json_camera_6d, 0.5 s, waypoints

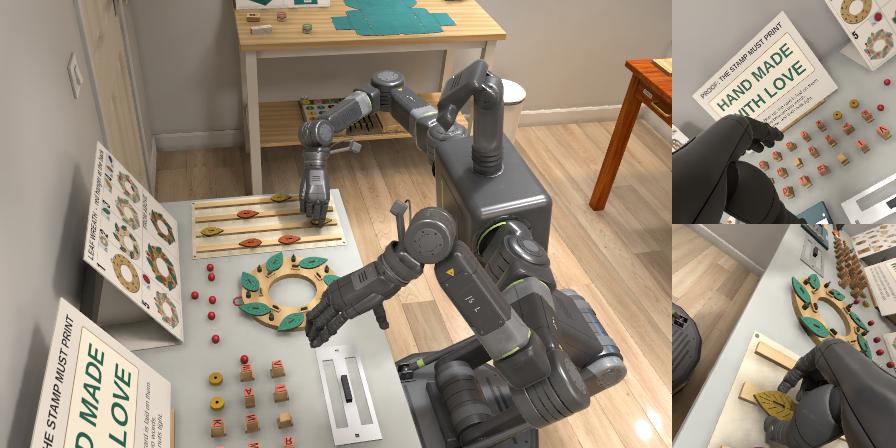R -40 -12 1720, -3 80 60, 3 60 -80, 16, tips 15 24 124, 15 65 126, 6 43 74, -10 40 65, -21 39 59. L 20 166 1065, -6 78 62, 98 -6 17, 96, tips 15 12 123, 21 -106 124, 4 -106 125, -13 -107 122, -28 -104 102. Base. Camera 1898, 3 -78 -62
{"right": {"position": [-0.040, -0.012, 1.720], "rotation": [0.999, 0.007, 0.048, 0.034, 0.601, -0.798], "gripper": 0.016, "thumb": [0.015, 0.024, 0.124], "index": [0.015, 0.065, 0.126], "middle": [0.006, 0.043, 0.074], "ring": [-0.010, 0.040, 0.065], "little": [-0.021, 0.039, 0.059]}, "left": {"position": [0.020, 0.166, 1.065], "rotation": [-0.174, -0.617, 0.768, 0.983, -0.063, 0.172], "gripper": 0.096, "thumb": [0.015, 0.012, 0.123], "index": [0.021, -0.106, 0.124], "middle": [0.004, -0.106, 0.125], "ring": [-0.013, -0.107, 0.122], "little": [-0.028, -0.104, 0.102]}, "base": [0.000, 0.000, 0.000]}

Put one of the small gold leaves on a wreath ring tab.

{"right": {"position": [-0.054, -0.029, 1.671], "rotation": [0.994, -0.039, 0.106, 0.107, 0.623, -0.775], "gripper": 0.001, "thumb": [0.015, 0.027, 0.124], "index": [0.015, 0.062, 0.124], "middle": [0.006, 0.043, 0.070], "ring": [-0.010, 0.040, 0.062], "little": [-0.021, 0.039, 0.057]}, "left": {"position": [0.021, 0.165, 1.065], "rotation": [-0.174, -0.618, 0.767, 0.983, -0.063, 0.172], "gripper": 0.096, "thumb": [0.015, 0.012, 0.123], "index": [0.021, -0.106, 0.124], "middle": [0.004, -0.106, 0.125], "ring": [-0.013, -0.107, 0.122], "little": [-0.028, -0.104, 0.102]}, "base": [0.000, 0.000, 0.000]}
